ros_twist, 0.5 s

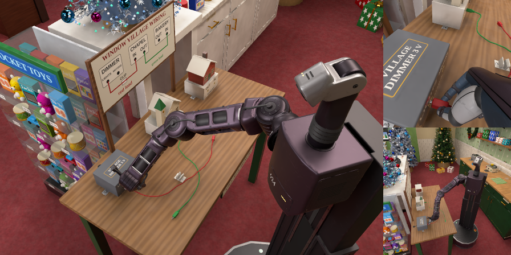R 506 -386 45, 48 -20 -85, -78 -54 -31, 2, tips 11 28 104, 13 47 106, 5 38 53, -9 36 47, -18 35 43. Base. Camera 487 398 1189, -20 -65 -73, -95 30 0

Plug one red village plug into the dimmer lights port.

twist: {linear: {x: 0.002, y: 0.001, z: -0.001}, angular: {x: 0.00, y: 0.02, z: -0.07}}
gripper: {position: 0.000}
thumb: {thumb_x: 0.000, thumb_y: 0.000, thumb_z: 0.000}
index: {index_x: -0.001, index_y: -0.001, index_z: -0.002}
middle: {middle_x: 0.000, middle_y: 0.000, middle_z: 0.000}
ring: {ring_x: 0.000, ring_y: 0.000, ring_z: 0.000}
little: {little_x: 0.000, little_y: 0.000, little_z: 0.000}
cmd_vel: {linear: {x: 0.000, y: 0.000}, angular: {z: 0.000}}
